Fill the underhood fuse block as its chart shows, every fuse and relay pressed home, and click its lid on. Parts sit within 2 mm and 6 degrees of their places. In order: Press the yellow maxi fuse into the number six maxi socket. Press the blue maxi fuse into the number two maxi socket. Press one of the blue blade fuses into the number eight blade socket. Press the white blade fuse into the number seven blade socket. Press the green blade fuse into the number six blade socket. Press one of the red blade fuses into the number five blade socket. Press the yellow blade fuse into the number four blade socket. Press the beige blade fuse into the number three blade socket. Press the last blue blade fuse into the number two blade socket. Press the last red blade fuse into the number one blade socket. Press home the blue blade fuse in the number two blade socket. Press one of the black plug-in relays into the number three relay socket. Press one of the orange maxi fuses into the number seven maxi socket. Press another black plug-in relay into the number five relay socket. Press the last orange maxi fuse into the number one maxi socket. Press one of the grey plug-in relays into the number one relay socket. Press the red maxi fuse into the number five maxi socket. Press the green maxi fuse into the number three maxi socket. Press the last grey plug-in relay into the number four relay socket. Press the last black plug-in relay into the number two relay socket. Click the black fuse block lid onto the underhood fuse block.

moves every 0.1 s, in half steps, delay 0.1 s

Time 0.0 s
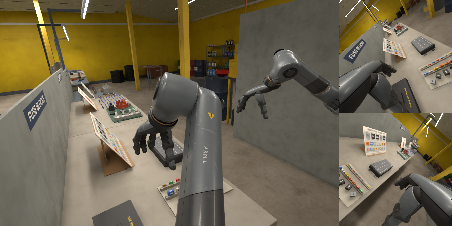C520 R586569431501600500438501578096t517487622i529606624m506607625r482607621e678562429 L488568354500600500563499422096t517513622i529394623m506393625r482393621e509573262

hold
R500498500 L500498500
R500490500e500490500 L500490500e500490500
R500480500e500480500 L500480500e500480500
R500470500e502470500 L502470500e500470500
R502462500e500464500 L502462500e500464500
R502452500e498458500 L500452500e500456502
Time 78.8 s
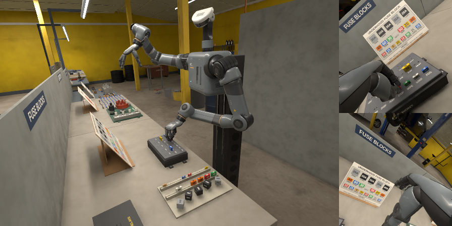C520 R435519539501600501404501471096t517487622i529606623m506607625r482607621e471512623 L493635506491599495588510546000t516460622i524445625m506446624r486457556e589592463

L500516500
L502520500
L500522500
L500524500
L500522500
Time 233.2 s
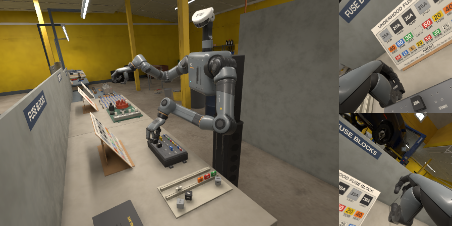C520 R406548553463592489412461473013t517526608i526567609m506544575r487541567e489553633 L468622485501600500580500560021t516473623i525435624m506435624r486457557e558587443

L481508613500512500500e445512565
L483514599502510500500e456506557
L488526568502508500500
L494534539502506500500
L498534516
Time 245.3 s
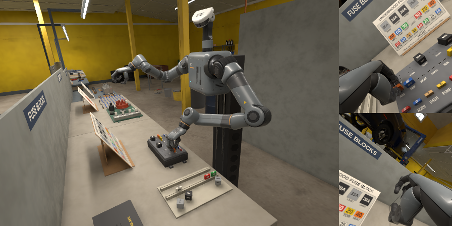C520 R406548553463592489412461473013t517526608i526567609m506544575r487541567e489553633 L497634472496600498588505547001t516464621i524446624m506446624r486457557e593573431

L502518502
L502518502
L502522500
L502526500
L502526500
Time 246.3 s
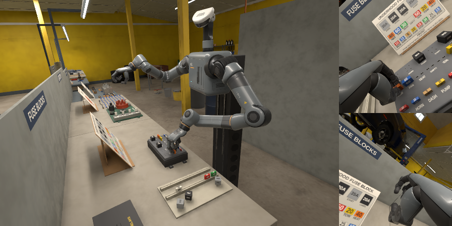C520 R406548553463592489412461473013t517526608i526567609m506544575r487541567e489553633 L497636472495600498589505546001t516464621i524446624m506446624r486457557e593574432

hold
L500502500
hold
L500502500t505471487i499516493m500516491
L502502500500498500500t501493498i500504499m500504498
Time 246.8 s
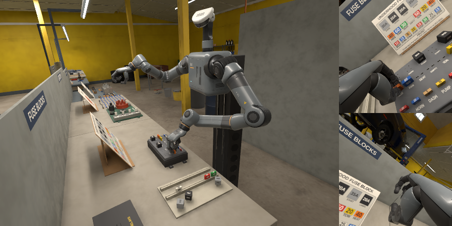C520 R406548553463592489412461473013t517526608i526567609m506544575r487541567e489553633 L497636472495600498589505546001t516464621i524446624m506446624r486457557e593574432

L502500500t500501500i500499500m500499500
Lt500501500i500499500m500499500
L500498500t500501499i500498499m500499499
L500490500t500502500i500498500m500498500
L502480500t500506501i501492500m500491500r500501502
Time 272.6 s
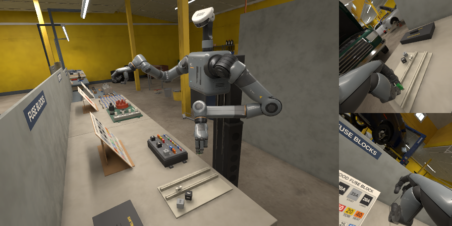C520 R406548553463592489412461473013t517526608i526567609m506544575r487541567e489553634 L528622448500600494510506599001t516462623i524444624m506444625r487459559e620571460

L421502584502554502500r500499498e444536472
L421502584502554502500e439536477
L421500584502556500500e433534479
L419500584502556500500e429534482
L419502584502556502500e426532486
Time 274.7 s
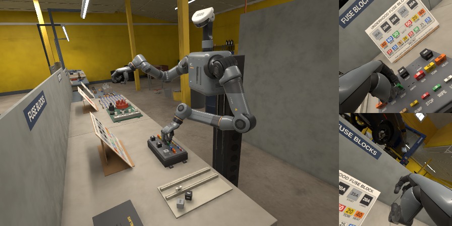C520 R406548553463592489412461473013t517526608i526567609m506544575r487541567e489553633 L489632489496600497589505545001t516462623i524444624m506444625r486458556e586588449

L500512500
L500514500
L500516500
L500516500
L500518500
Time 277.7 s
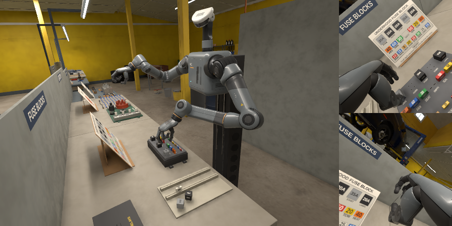C520 R406548553463592489412461473013t517526608i526567609m506544575r487541567e489553634 L486620472497600499596503529040t516481623i526425624m506425624r487460566e589577433

L500470375500534498500
L506482373500534496500
L511492372500534496500e506346443
L516500373502532498500e485338455
L522508375502526498500
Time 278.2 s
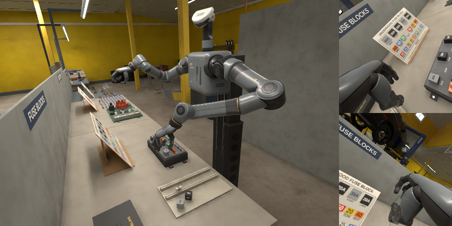C520 R406548552463592489412461473013t517526608i526567609m506544575r487541567e489553634 L487614438500600500600500497040t516482623i526425624m506425624r487460566e595541413

L528514378500518500500
L530520396500508500500
L527522416
L526524425
L533538418e506526497
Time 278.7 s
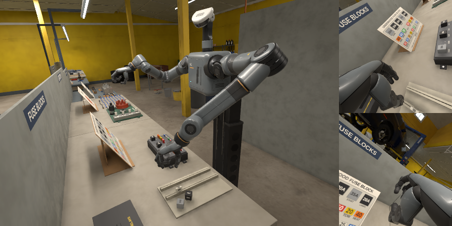C520 R406548553463592489412461473013t517526608i526567609m506544575r487541567e489553634 L494618409500600500598500482040t516482623i526425624m506425624r487460566e585512409

L540554411e526568499
L537564423e528584501
L526566445e515582504
L513560470498502500500e505568506
L505550491e498548504
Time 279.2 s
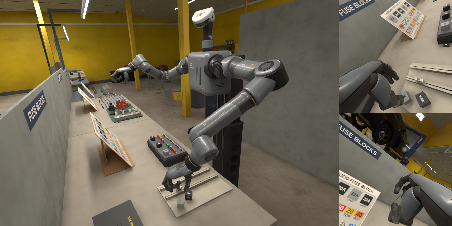C520 R406548552463592489412461473013t517526608i526567609m506544575r487541567e489553634 L503632388500600501599500483040t516482623i526425624m506425624r487460566e589528409

L500532502
hold
hold
hold
hold
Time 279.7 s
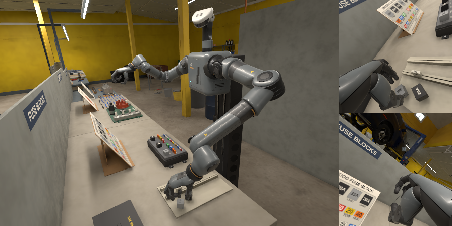C520 R406548553463592489412461473013t517526608i526567609m506544575r487541567e489553633 L503639388500600500598500482040t516482623i526425624m506425624r487460566e589535409

hold
L500512496
L501526494500498500500
L502528496
L502522500
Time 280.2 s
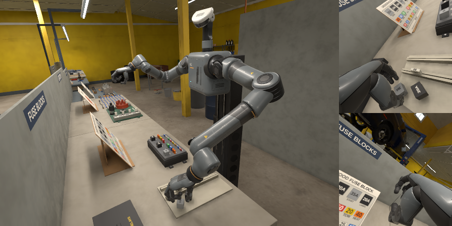C520 R406548553463592489412461473013t517526608i526567609m506544575r487541567e489553634 L504642387500600500598500483040t516482623i526425624m506425624r487460566e589538410

L500512502
hold
hold
hold
L502502500t501497500i500502500m500502500
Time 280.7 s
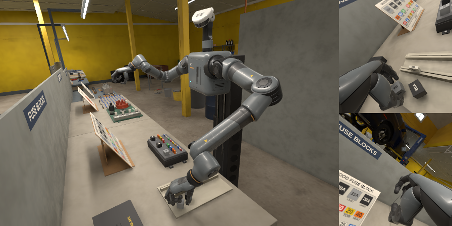C520 R406548553463592489412461473013t517526608i526567609m506544575r487541567e489553634 L504645387500600500599500483040t516482623i526425624m506425624r487460566e588540410

L502504500t501495500i500504500m500505500
hold
L500502500i500504500m500505500
Lt500497500i500504500m500505500
L500500500i500504500m500505500
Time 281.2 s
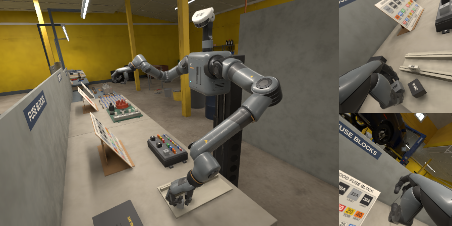C520 R406548552463592489412461473013t517526608i526567609m506544575r487541567e489553633 L504645387500600500599500483031t517477623i526429624m506430624r487460566e588541410

Li500504500m500505500
Lt500497500i500504500m500501500
Lt500502501m500499500
L500498500t500501500i500499500m500501499
L500484500t501482496i499508498m500510497r500500499
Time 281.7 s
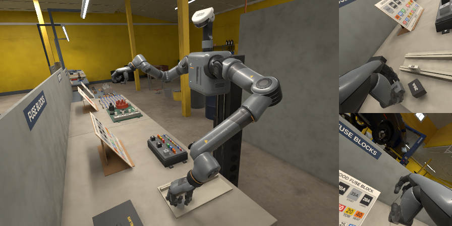C520 R406548552463592489412461473013t517526608i526567609m506544575r487541567e489553634 L504645387500600500599500483027t517477624i525434625m506433625r487460566e588541410

L500468500t504463486i499517494m500519492r500500497
L500452502t506452476i498525490m500524488
L499436506r500500497
L487420526i498526489m500525487r500500497
L473414547t507454476
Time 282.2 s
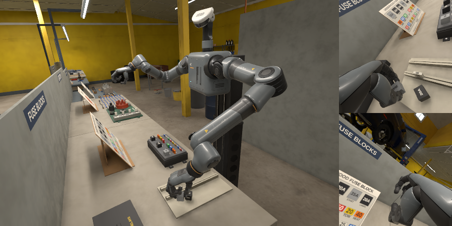C520 R406548552463592489412461473013t517526608i526567609m506544575r487541567e489553633 L504635387500600500599500483021t516473623i525435624m506436624r487460563e590531409

L463440567r500500497
L458474575
L453492582t508454475i498525490r500499497
L448498594
L448500607
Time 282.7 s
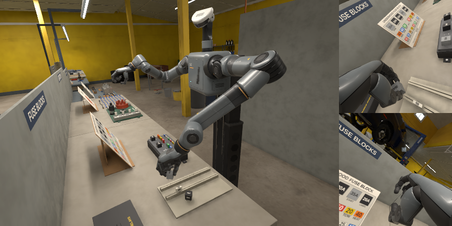C520 R406548553463592489412461473013t517526608i526567609m506544575r487541567e489553634 L492623407501600500598499483021t516473623i525435624m506436624r487459559e586518408

L448498613500494502500r500499498
L449496619500488500500
L452498624500480500500
L456498626498474502500
L462498627498470502500
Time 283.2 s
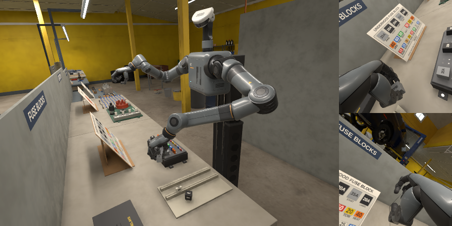C520 R406548552463592489412461473013t517526608i526567609m506544575r487541567e489553633 L479623439501600500600499494021t516473623i525435624m506436624r487458556e587549412

L466498629500468502500
L473500630500468500500
L477500631500470500500
L481500633500470500500
L487502632500470500500
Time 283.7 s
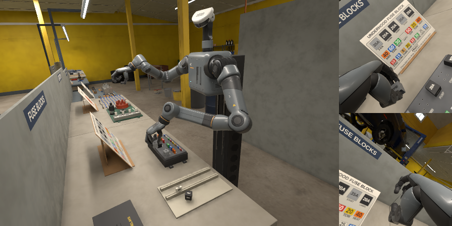C520 R406548552463592489412461473013t517526608i526567609m506544575r487541567e489553633 L471622470500600500598500520021t516473623i525435624m506436624r487458556e574580432

L492506624500472500500
L494512609500476500500e449534584
L497524579500480500500
L498534549500486500500
L499536522500492500500
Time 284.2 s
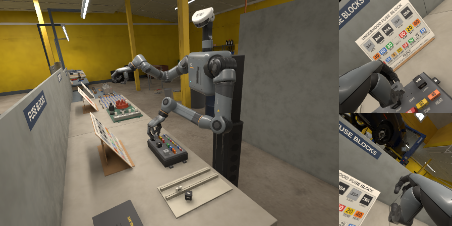C520 R406548553463592489412461473013t517526608i526567609m506544575r487541567e489553634 L468626502500600500589500545021t516473623i525435624m506436624r487458556e560593456

L501532506
L502520500
hold
hold
hold
L498500498
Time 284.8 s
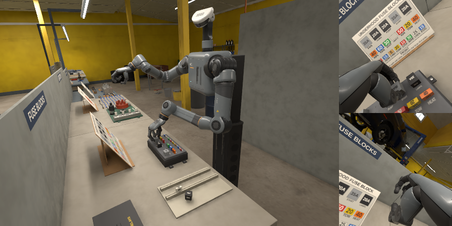C520 R406548553463592489412461473013t517526608i526567609m506544575r487541567e489553633 L468631504500600500588500547021t516473623i525435624m506436624r487458556e560594459

L495502494500502500500
L495504494500504500500
L500506496
L500510498
L500512500
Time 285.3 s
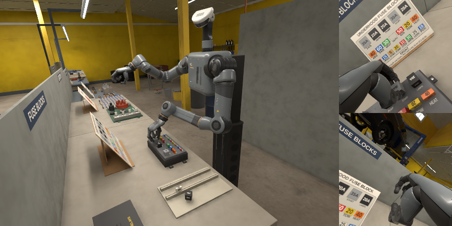C520 R406548552463592489412461473013t517526608i526567609m506544575r487541567e489553634 L468632503500600500589500545021t516473623i525435624m506436624r487458556e560593458

L500514500
L500516500
L500518498
L500520498
L500524498
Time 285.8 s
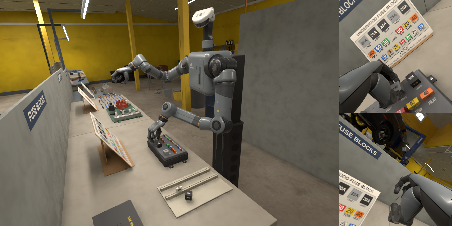C520 R406548553463592489412461473013t517526608i526567609m506544575r487541567e489553634 L468634503500600500589500545021t516473623i525436624m506436624r487458556e560593458

L500528498t509454475i498525489r500499500
L500532498t507453475i498524490m500524488
L500534498
L500532498
L496502498500500500500
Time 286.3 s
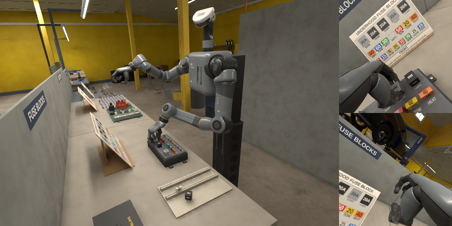C520 R407548553463592489412461473013t517526608i526567609m506544575r487541567e489553633 L468635503499600500589501545021t515474623i525436624m506437624r486457556e561593459

L498502498500500498500
hold
hold
hold
hold
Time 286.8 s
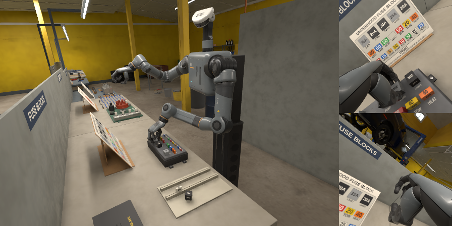C520 R406548553463592489412461473013t517526608i526567609m506544575r487541567e489553633 L468635503499600500589501546021t516474623i525436624m506436624r486457556e561594459

Lt508453477i498522491m500523489
L500502498t503476493i499511497m500512496
Lt500500499i500499500m500501500
L500502498500500498500t500501500m500499500
L500500500t500501500i500498500m500498500
L502492500t500501500i500498500m500498500
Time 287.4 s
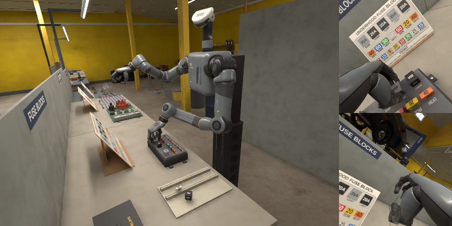C520 R406548553463592489412461473013t517526608i526567609m506544575r487541567e489553634 L468635503500600500589500546025t516477623i525435624m506435624r486457556e561594459

L502482498t500502500i500497500m500497500
L503476492t500507500i501491500m500491500r500502504
L508472483500498500500t501505500r500501505
L516476464500492500500t501503500r500501505
L525480441500488500500t501500500r500501506
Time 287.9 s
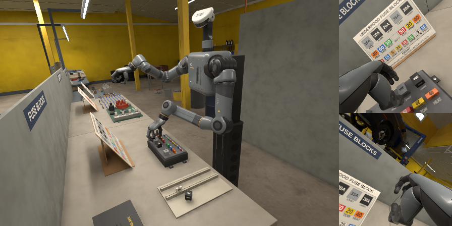C520 R406548553463592489412461473013t517526608i526567609m506544575r487541567e489553634 L469630500500600500588500547040t516482623i526426624m506426625r487458560e562593458

L537488415500482500500e552486462
L546494394500476500500r500501504e565480454
L549498382500474500500e573476455
L551500379500474500500e574472461
L551500381500474500500e573468466
